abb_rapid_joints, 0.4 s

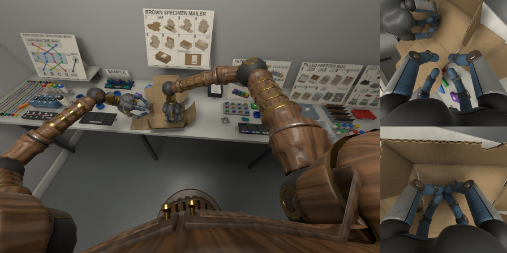R joints 14 87 -114 84 89 -65 28, 690 29 15, 0 0 -100, 74 68 0, 10, tips 0 -14 173, 16 0 173, -1 15 173, -15 0 173. L joints 65 68 -93 100 93 -55 6, 729 211 117, 27 -63 -73, -86 18 -48, 40, tips 0 29 179, 29 0 179, 0 -30 179, -30 0 179. Torso joints 379. Base. Head -8 56. Camera 105 -7 762, 56 -8 -83, -14 -99 0
T_ROB_R: MoveAbsJ [14.3,87.3,-114.1,84.2,89.4,-65.5,28.0], vmax, fine, tool0;
T_ROB_R: g_MoveTo 10.3;
T_ROB_R: Set_thumb [0.0,-14.4,172.9];
T_ROB_R: Set_index [15.6,-0.1,173.4];
T_ROB_R: Set_middle [-0.5,15.4,173.5];
T_ROB_R: Set_ring [-15.3,0.0,173.5];
T_ROB_L: MoveAbsJ [65.0,67.6,-93.3,100.2,93.1,-54.7,6.5], vmax, fine, tool0;
T_ROB_L: g_MoveTo 39.8;
T_ROB_L: Set_thumb [0.0,29.5,179.2];
T_ROB_L: Set_index [29.4,0.3,178.9];
T_ROB_L: Set_middle [-0.1,-29.9,178.9];
T_ROB_L: Set_ring [-29.7,0.0,179.1];
Set_torso [379.3];
Set_base [0.0,0.0,0.0];
Set_head [-7.9,55.5];

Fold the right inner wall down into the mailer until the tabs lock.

T_ROB_R: MoveAbsJ [14.2,86.6,-114.7,83.7,89.0,-65.0,27.9], vmax, fine, tool0;
T_ROB_R: g_MoveTo 29.5;
T_ROB_R: Set_thumb [0.0,-24.3,178.8];
T_ROB_R: Set_index [24.4,-0.3,178.2];
T_ROB_R: Set_middle [-0.1,24.5,178.3];
T_ROB_R: Set_ring [-24.4,0.3,178.3];
T_ROB_L: MoveAbsJ [64.1,62.3,-86.1,91.1,109.1,-64.8,-18.4], vmax, fine, tool0;
T_ROB_L: g_MoveTo 54.6;
T_ROB_L: Set_thumb [0.0,39.0,178.9];
T_ROB_L: Set_index [38.9,0.3,178.6];
T_ROB_L: Set_middle [-0.1,-38.9,178.6];
T_ROB_L: Set_ring [-38.7,0.0,178.8];
Set_torso [378.4];
Set_base [0.1,-0.1,0.0];
